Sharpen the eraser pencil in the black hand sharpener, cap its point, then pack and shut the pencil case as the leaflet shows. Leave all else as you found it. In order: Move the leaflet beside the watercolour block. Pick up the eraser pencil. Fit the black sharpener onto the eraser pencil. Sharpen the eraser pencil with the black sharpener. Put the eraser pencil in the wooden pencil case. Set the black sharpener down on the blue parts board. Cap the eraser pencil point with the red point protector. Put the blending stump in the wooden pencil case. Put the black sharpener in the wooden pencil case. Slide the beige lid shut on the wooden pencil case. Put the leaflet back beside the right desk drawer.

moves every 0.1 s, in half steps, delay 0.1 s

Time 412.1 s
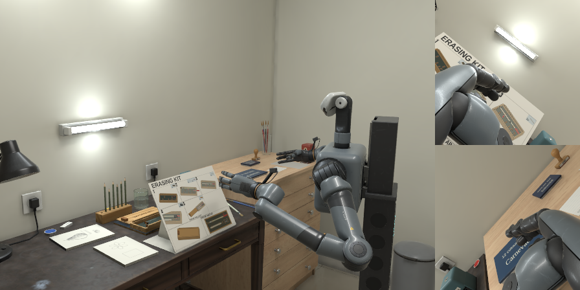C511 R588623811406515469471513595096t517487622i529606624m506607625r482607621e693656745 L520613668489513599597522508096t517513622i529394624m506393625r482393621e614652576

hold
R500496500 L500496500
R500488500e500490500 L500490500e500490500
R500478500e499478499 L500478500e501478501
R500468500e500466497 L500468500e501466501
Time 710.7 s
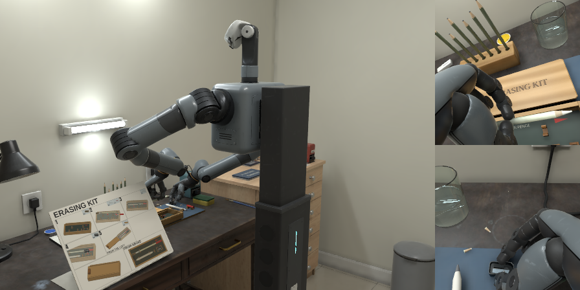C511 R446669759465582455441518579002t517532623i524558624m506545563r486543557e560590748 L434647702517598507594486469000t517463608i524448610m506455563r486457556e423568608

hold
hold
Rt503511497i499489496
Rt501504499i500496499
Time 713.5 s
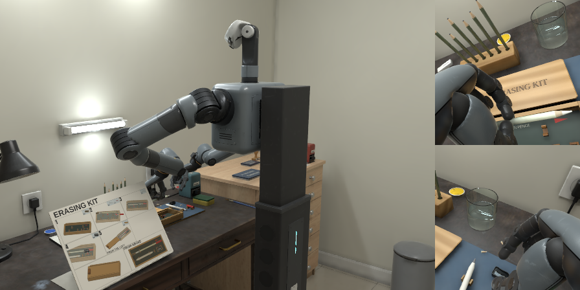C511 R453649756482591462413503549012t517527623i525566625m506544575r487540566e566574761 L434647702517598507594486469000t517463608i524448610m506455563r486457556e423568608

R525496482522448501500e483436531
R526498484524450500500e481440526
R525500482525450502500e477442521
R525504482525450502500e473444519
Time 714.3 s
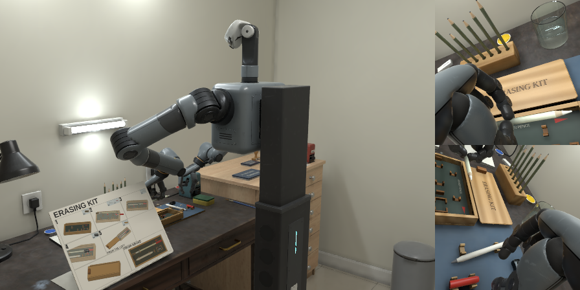C511 R465652749499600492403497475013t517526623i525567625m506544575r487540566e557550771 L434647702517598507594486469000t517463608i524448610m506455563r486457556e423568608

R516522491513472499500e474486501
R508510494506486499500e485492500
hold
R500500500500500500500
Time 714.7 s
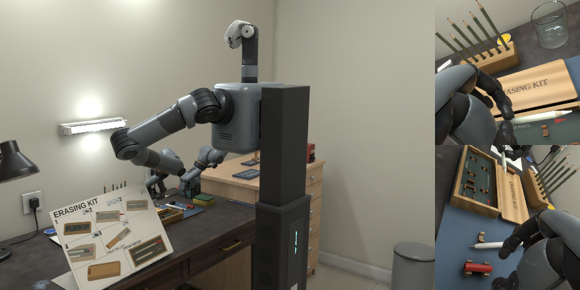C511 R467656748500600500409500458013t517526623i525567625m506544575r487540566e552547771 L434647702517598507594486469000t517463608i524448610m506455563r486457556e423568608

hold
R501504497t500502500i500498500
R503518488500498500500t501504499i500496499
R505532478t500502500i500499500
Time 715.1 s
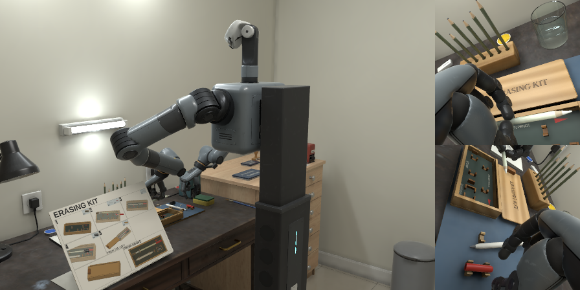C511 R467657748500600500409500458011t517527623i525565625m506544575r487540566e552548771 L434647702517598507594486469000t517463608i524448610m506455563r486457556e423568608

R504540480500498500500t500504499i499496499
R505538487500498500500t500499501i500501501
R502522495t500503499i500496499
Rt500498501i500502501
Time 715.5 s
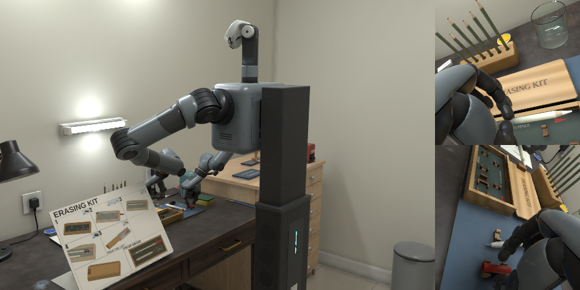C511 R468665744501600500410501456008t517529623i525563625m506544575r487540566e552555769 L434647702517598507594486469000t517463608i524448610m506455563r486457556e423568608

Ri500502500
hold
R500500500
R500504500
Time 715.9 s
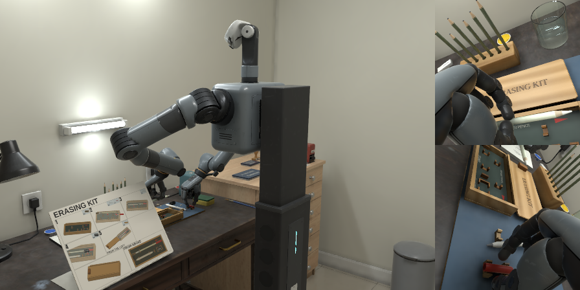C511 R468665744500600500410500456010t517528624i525565625m506544575r487540566e552556769 L434647702517598507594486469000t517463608i524448610m506455563r486457556e423568608

R500510500
R500510500
R499510498
R502512499
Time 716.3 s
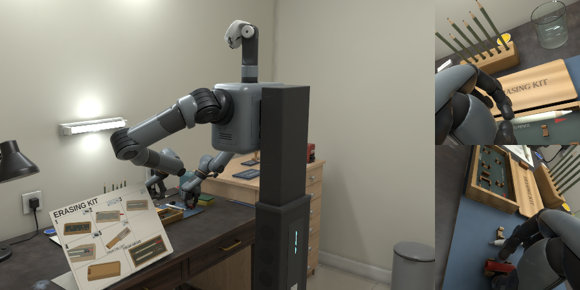C511 R468667744500600500410500456010t517528624i525565625m506544575r487540566e552557769 L434647702517598507594486469000t517463608i524448610m506455563r486457556e423568608

R502512499
R500500500
hold
hold
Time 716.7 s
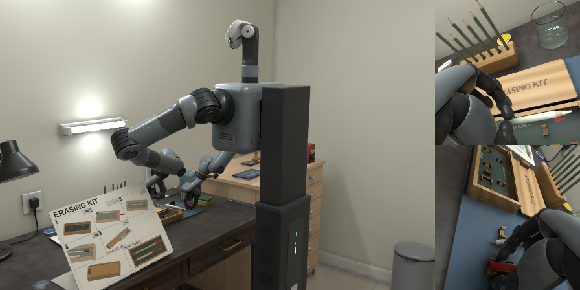C511 R468668744501600500410501456010t517528624i525565625m506544575r487540566e551558768 L434647702517598507594486469000t517463608i524448610m506455563r486457556e423568608

hold
R502500499
hold
hold
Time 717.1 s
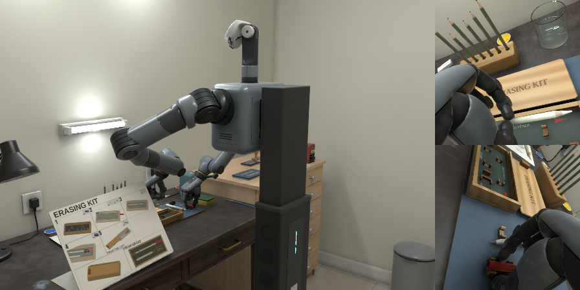C511 R468668744500600500410500456010t517528624i525565625m506544575r487540566e551558768 L434647702517598507594486469000t517463608i524448610m506455563r486457556e423568608

R500498500
R500496500t500504499i500499500
Rt500506500i500496500
hold
Rt500504500i500496500
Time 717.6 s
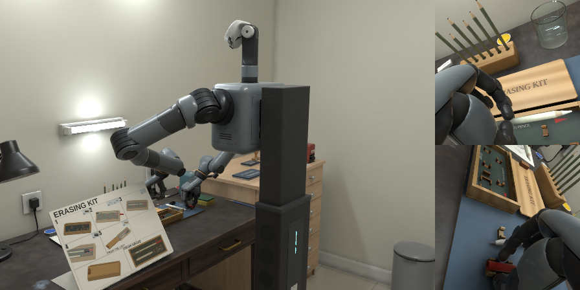C511 R468667744500600500410500456005t517532624i525562625m506544575r487540566e552558768 L434647702517598507594486469000t517463608i524448610m506455563r486457556e423568608

Rt500505500i500496500
Rt500505500i500496500
Rt500505500i500495500
Rt500502499i500498499
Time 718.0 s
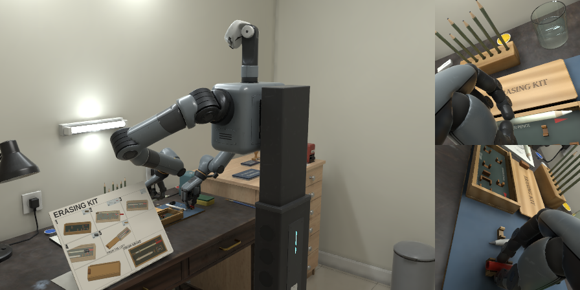C511 R468667744500600500410500456000t517536624i525559625m506544575r487540566e552558768 L434647702517598507594486469000t517463608i524448610m506455563r486457556e423568608

Rt501506497i500494497m500500498r500500498
Rt501509496i499492496m500500497r500500497
Rm500500497r500500497
Rt502508498m500500497r500500497
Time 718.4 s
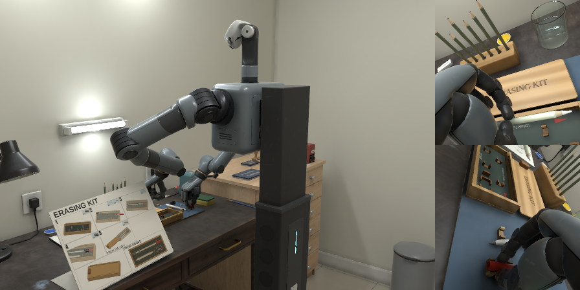C511 R468667744500600500410500456000t516537623i524558624m506544572r487540564e552558768 L434647702517598507594486469000t517463608i524448610m506455563r486457556e423568608

Rt503507498m500500497r500500497
Rm500500497r500500497
Rm500500497r500500497
R500498500
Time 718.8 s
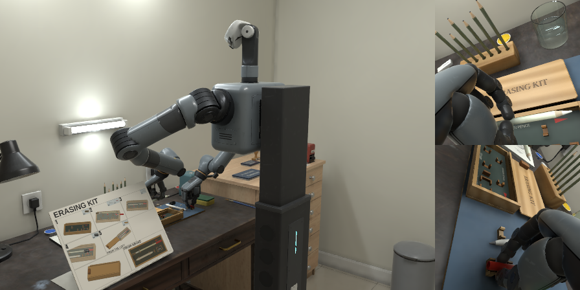C511 R468667744500600500410500456000t516537623i524558624m506544568r487540560e552558768 L434647702517598507594486469000t517463608i524448610m506455563r486457556e423568608

R500490500m500500497r500501498
R500478500
R500458500501502502500m500500497r500501498
R499438498500508504500
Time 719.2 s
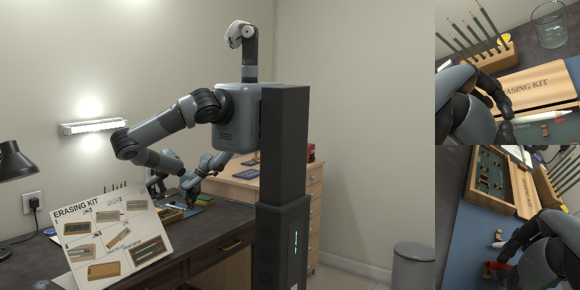C511 R468664744500600500410500456000t516537623i524558624m506544565r487541558e552556769 L434647702517598507594486469000t517463608i524448610m506455563r486457556e423568608

R498420490497522512500e582510496
R495406485497536523500m500501499r500502499e615544477
R495412485500546529500e617570457
R493432485499550531500
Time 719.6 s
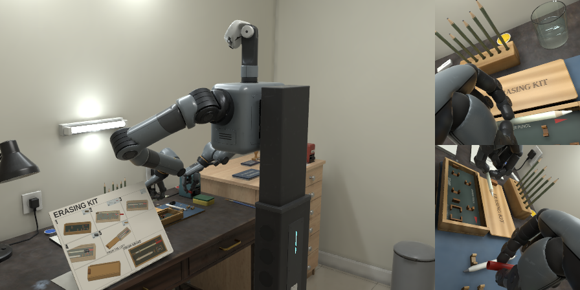C511 R466646741488599500404488475000t516537623i524558624m506545563r486543556e569558768 L434647702517598507594486469000t517463608i524448610m506455563r486457556e423568608

R491460484497550532500
R491486484499552531500
R491500484499554531500
R493504484499554531500e533618334
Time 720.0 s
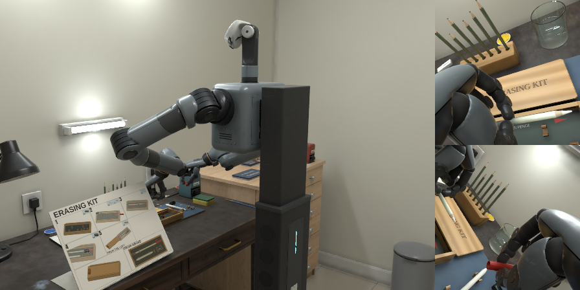C511 R463638737467594507407466512000t516537623i524558624m506545563r486543556e588581750 L434647702517598507594486469000t517463608i524448610m506455563r486457556e423568608

R492506482499552531500e513598319
R491508480499552531500e494578305
R490516478498552529500e478552324
R489524474498552529500e466530369
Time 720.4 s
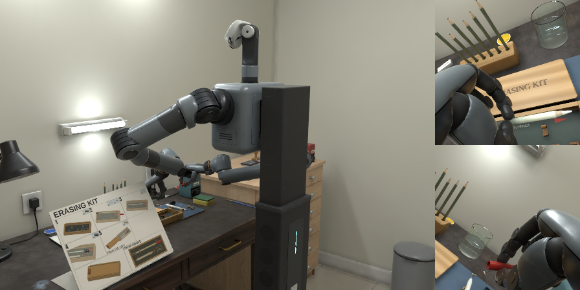C511 R461638734451584522428447545000t516537623i524558624m506545563r486543556e591602713 L434647702517598507594486469000t517463608i524448610m506455563r486457556e423568608

R486534473498550529500e455518419
R484538474498548529500e448516466
R480530470499536522500e449514499
R476518467500520515500e454512510
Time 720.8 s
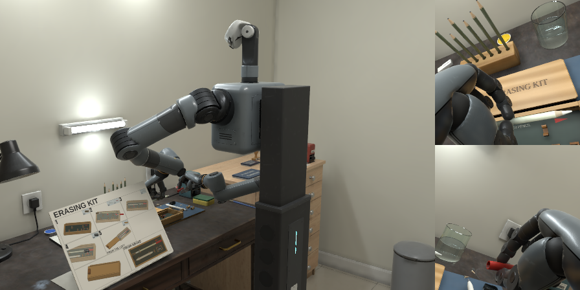C511 R458644729445573540462436566000t516537623i524558624m506545563r486543556e582607694 L434647702517598507594486469000t517463608i524448610m506455563r486457556e423568608

R479508472499510507500e465508509
R484502479e476504506
R490500487e488502503
hold
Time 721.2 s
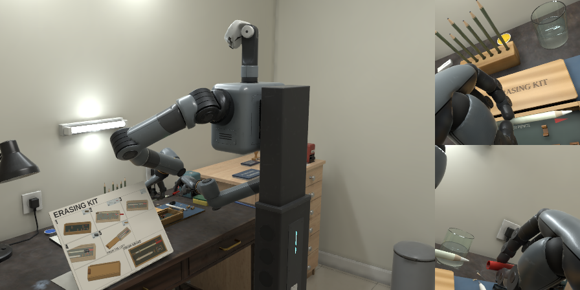C511 R454646724444571544470434569000t516537623i524558624m506545563r486543556e575609696 L434647702517598507594486469000t517463608i524448610m506455563r486457556e423568608

hold
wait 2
R498500495497500503500
R493500490494500505500
R490502487492500506500
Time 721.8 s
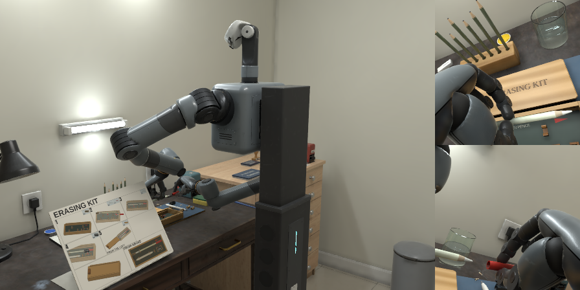C511 R453646723444571543470435570000t516537623i524558624m506545563r486543556e574609696 L434647702517598507594486469000t517463608i524448610m506455563r486457556e423568608

R488502483490498507500
R488500483494498505500
R489500485497500503500
R488500483
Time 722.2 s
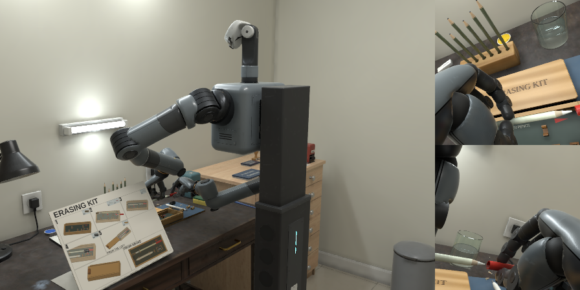C511 R451646720440571538473438573000t516537623i524558624m506545563r486543556e572609695 L434647702517598507594486469000t517463608i524448610m506455563r486457556e423568608

R485500481
R484500479
R484500479
R486500482
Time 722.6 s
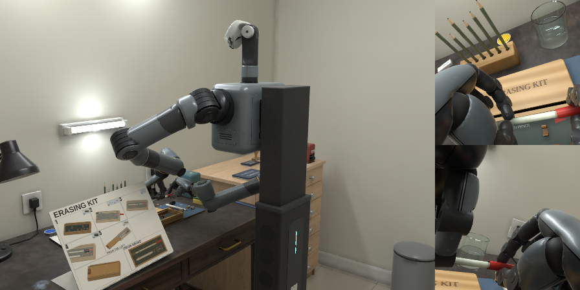C511 R448646716440570538473438573000t516537623i524558624m506545563r486543556e569610693 L434647702517598507594486469000t517463608i524448610m506455563r486457556e423568608

R490500487
hold
hold
R500500500
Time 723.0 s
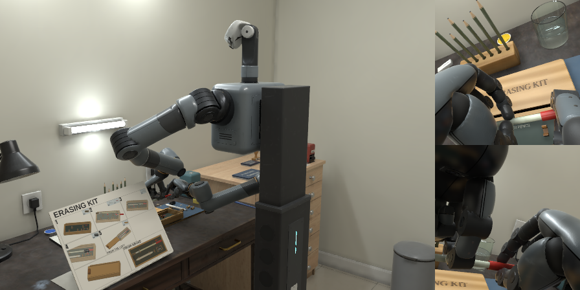C511 R445646713440570538473438573000t516537623i524558624m506545563r486543556e566610692 L434647702517598507594486469000t517463608i524448610m506455563r486457556e423568608

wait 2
R497500497
R494500492
R493500490
R494500492
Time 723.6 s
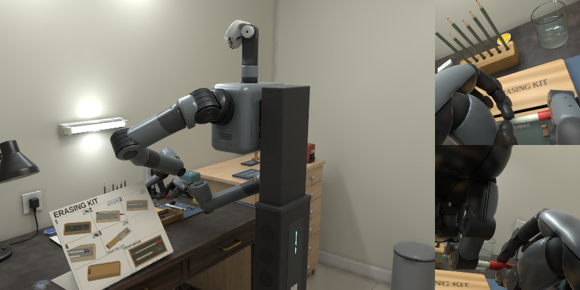C511 R445646712440570538473438574000t516537623i524558624m506545563r486543556e566610691 L434647702517598507594486469000t517463608i524448610m506455563r486457556e423568608

R492500492
R491500489
R492500488
R504500505 L500500500
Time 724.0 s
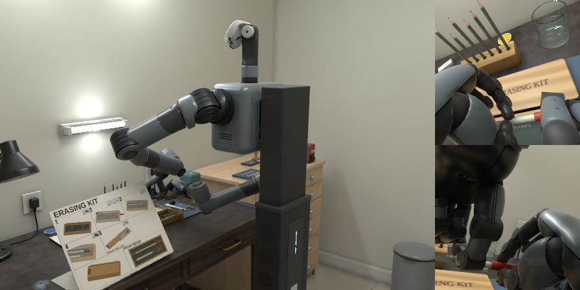C511 R443646711440570538473438573000t516538623i524558624m506545563r486543556e564610690 L434647702517598507594486469000t517463608i524448610m506455563r486457556e423568608

hold
hold
hold
hold
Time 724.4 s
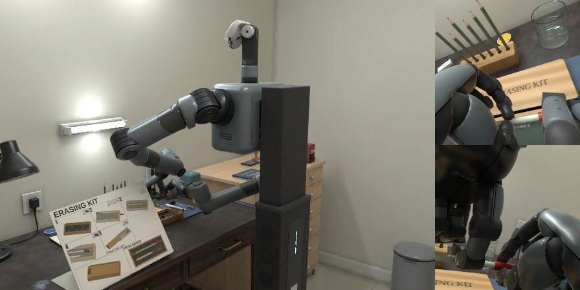C511 R444646711440570538473438573000t516538623i524558624m506545563r486543556e565610691 L434647702517598507594486469000t517463608i524448610m506455563r486457556e423568608

hold
Rt502504499i499495499
R500498500t500501500i500499500
Rt500499500i500501500
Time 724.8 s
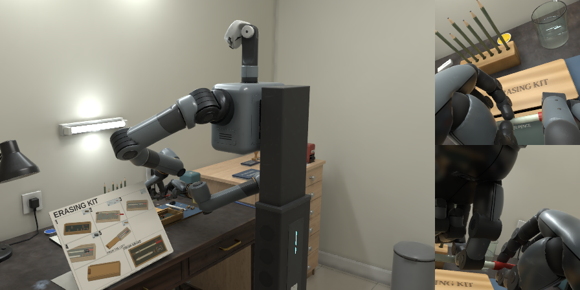C511 R444646711440570538473438573000t516537623i524558624m506545563r486543556e565610691 L434647702517598507594486469000t517463608i524448610m506455563r486457556e423568608

Rt500499500i500501500
Rt500498500i500502500
Rt500498500i500503500
Rt501491500i501507500m500499503r500499503
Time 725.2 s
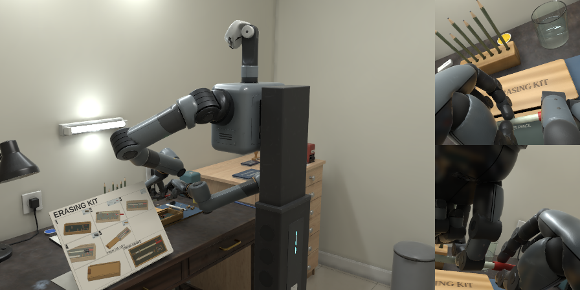C511 R444646711440570538473438573001t516535623i525560625m506545563r486543556e565610691 L434647702517598507594486469000t517463608i524448610m506455563r486457556e423568608

Rm500498507r500499505
Rm500498507r500499505
Rt500497500m500500507r500499505
Rm500501505r500499505
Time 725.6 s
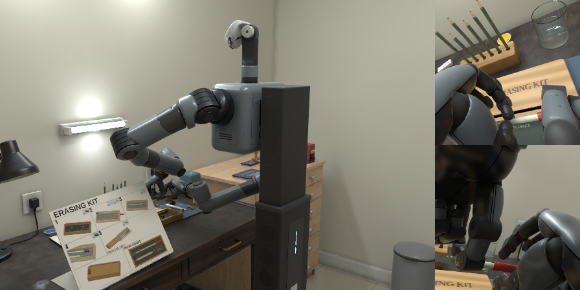C511 R444646711440570538473438573011t517527623i525566625m506543569r487542560e565610691 L434647702517598507594486469000t517463608i524448610m506455563r486457556e423568608

Rr500499504
Rm500500502r500499503
hold
hold
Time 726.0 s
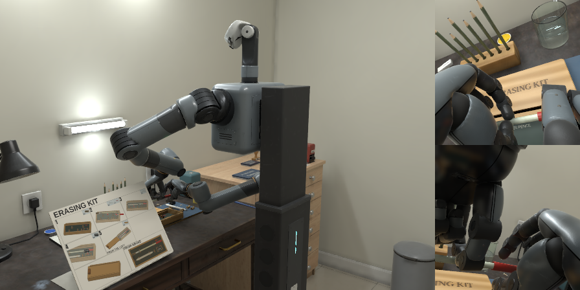C511 R444646711440570538473438573012t516526623i525567625m506544574r487540566e565610691 L434647702517598507594486469000t517463608i524448610m506455563r486457556e423568608

R506492495
R515484493
R528482503
R539482518
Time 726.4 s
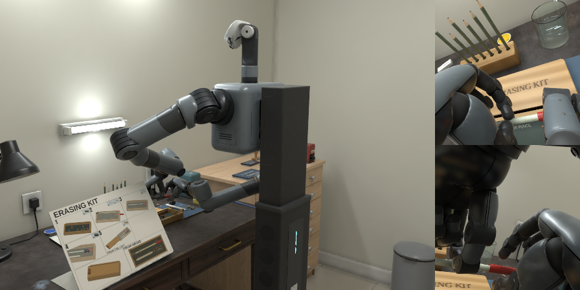C511 R446644710440570538473438574012t516526623i525567625m506544575r487540567e566609690 L434647702517598507594486469000t517463608i524448610m506455563r486457556e423568608

R549488542
R556494562e558492542
R559496568
R553498566500498496500
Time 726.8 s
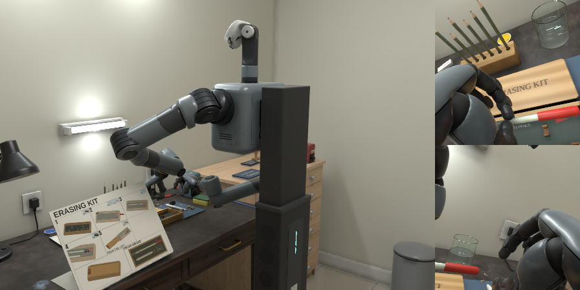C511 R457642720440571538473438574012t516526623i525567625m506544575r487540567e578608695 L434647702517598507594486469000t517463608i524448610m506455563r486457556e423568608

R534502557497492484500t501504499i500497499m500500499r500500499
R514508546492486473500t501500500i500501500m500501500r500500501
R494512536490482463500t501503500i500498500m500500499r500500499
R480514529489480457500t501506499i500495499m500500497r500500497e473508514
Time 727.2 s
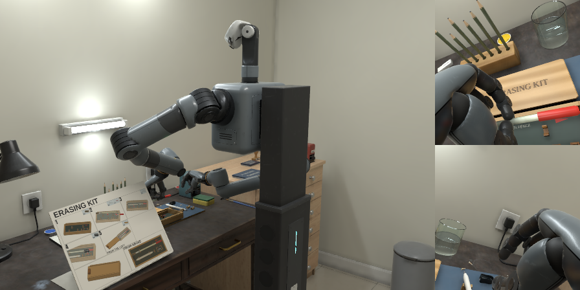C511 R463643732449581530458446573011t517527623i525566624m506544574r487540567e587606700 L434647702517598507594486469000t517463608i524448610m506455563r486457556e423568608

R472516526489476455500t500507498i499493498e459510536
R473520523488474453500t499496501i500503501m500500502r500500502e452506554
R476518520488470457500r500500503
R478516519488464464500
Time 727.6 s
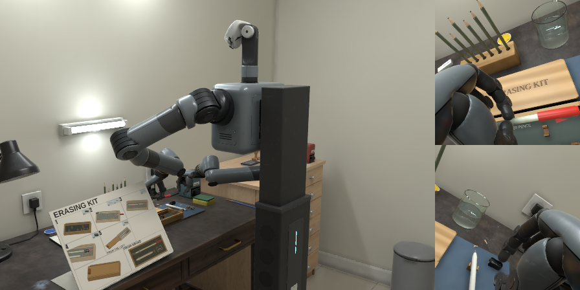C511 R458648737475596515431471567007t517530623i525564624m506544574r487540566e579607707 L434647702517598507594486469000t517463608i524448610m506455563r486457556e423568608

R481512517488458473500
R485510515487454480500
R489510514486450484500
R488508512487448486500
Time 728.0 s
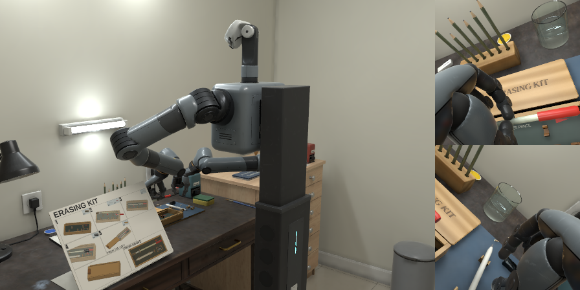C511 R455651740492600502409492541013t516526624i525567625m506544575r487540567e572604725 L434647702517598507594486469000t517463608i524448610m506455563r486457556e423568608

R486510513485448487500
R486512513485448487500
R486512513485448487500
R486510513485450487500
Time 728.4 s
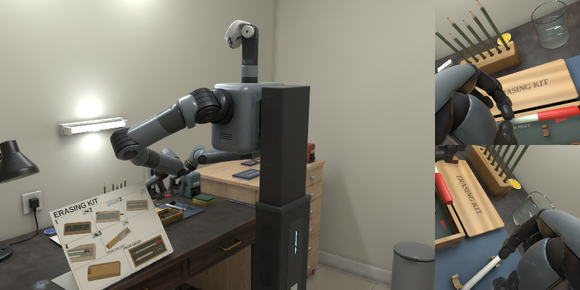C511 R453654743505600491400505503013t516526624i525567625m506544575r487540567e565594744 L434647702517598507594486469000t517463608i524448610m506455563r486457556e423568608

R486510513485450487500
R488512512485448487500
R487512510485448487500
R486512508485450487500
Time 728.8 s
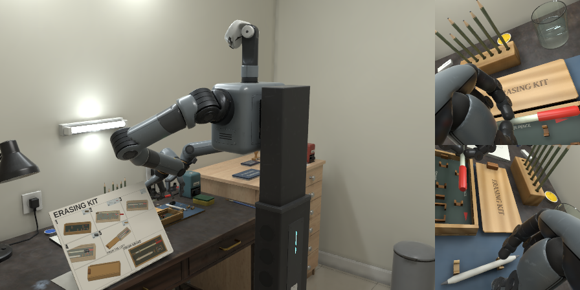C511 R451656746520597486408513464013t516526624i525567625m506544575r487540567e550584753 L434647702517598507594486469000t517463608i524448610m506455563r486457556e423568608

R487510506489460490500
R491506504492470492500
R499502503496484495500
R500500500
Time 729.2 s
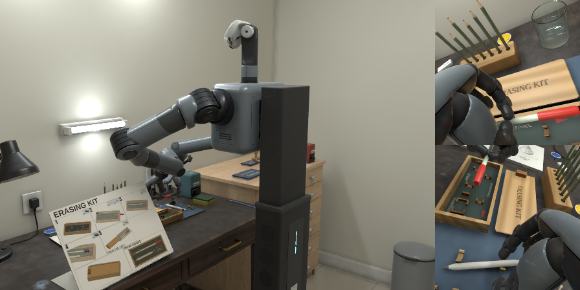C511 R449658747531594485422515439013t516526624i525567625m506544575r487540567e533580751 L434647702517598507594486469000t517463608i524448610m506455563r486457556e423568608

hold
hold
hold
L500500500e513522490
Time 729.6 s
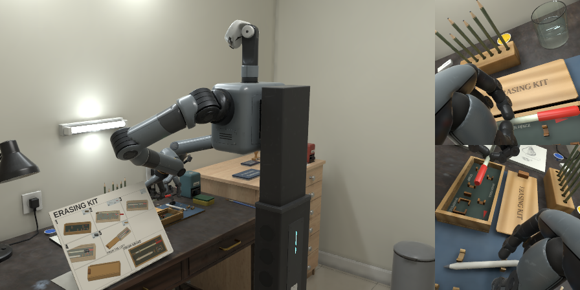C511 R449658747531594485423516439013t516526624i525567625m506544575r487540567e531580750 L434647702517598507594486469000t517463608i524448610m506455563r486457556e423568608

Le528546479
L502500499e539558474
L502500499e544558476
Le547558479
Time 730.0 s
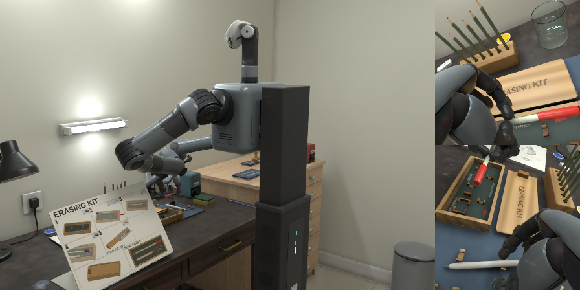C511 R449658747531594485422516439013t516526624i525567625m506544575r487540567e532580750 L434647702517598507594486469000t517463608i524448610m506455563r486457556e428576604

Le551558482
Le555556486
Le547542492
hold
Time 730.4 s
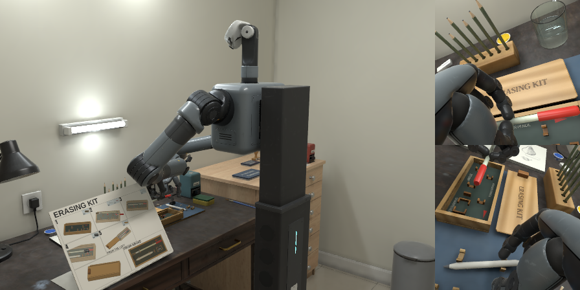C511 R449658747531594485422516439013t516526624i525567625m506544575r487540567e532580751 L434647702517598507594485469000t517463608i524448610m506455563r486457556e439588600

hold
hold
L503506501505500506500
L503512501510500513500
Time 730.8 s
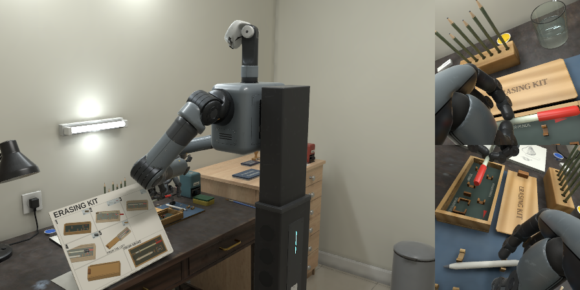C511 R449658747531594485422516439013t516526624i525567625m506544575r487540567e532580750 L433647702516598508594487469000t517463608i524448610m506455563r486457556e442591600

L504518500515500519500
L504522500520500524500
L504524500520500526500
L505524502520500524500
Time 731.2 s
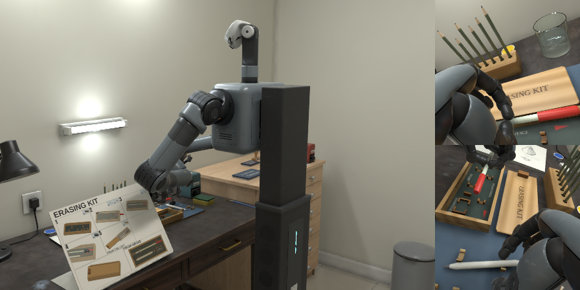C511 R449658747531594485422516439013t516526624i525567625m506544575r487540567e532580750 L434652702501598519595505468000t517463608i524448610m506455563r486457556e445593596

L505524502520500524500
L504526500519500522500
L504528500514500516500
L503530501508500508500
